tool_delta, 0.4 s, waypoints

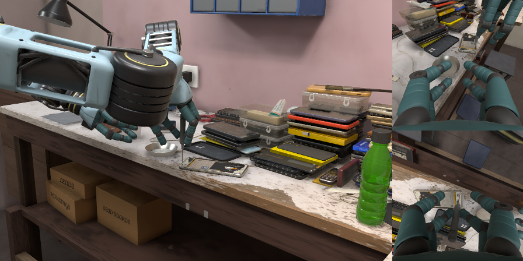R -37 276 920, 14 99 8, -93 10 36, 44, tips 19 -30 131, 19 30 131, -19 10 129, -19 -14 131. L -156 293 1024, 89 43 -16, -17 0 -98, 20, tips 19 18 131, 19 -18 131, -19 -18 131, -19 18 131. Camera 1070, 0 27 96, 100 -1 0

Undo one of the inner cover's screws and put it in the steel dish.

R491516501513511605501i500500500m500485493r500518492 L500500500500500500499t500500499i500500499m500500499r500501499
